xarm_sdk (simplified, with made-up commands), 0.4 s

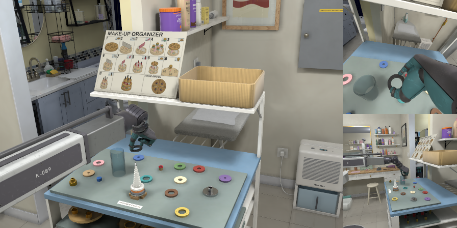R 788 12 160, 1 45 -89, 97 -22 -10, 19, tips 17 18 122, 15 71 123, 7 33 70, -8 29 64, -17 31 56. Base. Camera -277 -718 775, 83 44 -35, 46 -89 -4
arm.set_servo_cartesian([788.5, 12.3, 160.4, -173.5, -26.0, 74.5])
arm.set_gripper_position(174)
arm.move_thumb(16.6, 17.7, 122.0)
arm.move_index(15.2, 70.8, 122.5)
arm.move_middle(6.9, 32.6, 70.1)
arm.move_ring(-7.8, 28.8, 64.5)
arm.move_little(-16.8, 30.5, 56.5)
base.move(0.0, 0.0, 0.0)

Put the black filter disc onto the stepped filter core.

arm.set_servo_cartesian([705.7, -39.6, 188.4, -171.6, -26.3, 69.6])
arm.set_gripper_position(38)
arm.move_thumb(18.8, 41.5, 115.0)
arm.move_index(17.8, 50.0, 117.6)
arm.move_middle(6.8, 32.1, 70.6)
arm.move_ring(-8.1, 29.1, 63.4)
arm.move_little(-16.3, 30.5, 57.1)
base.move(-0.1, 0.0, 0.0)
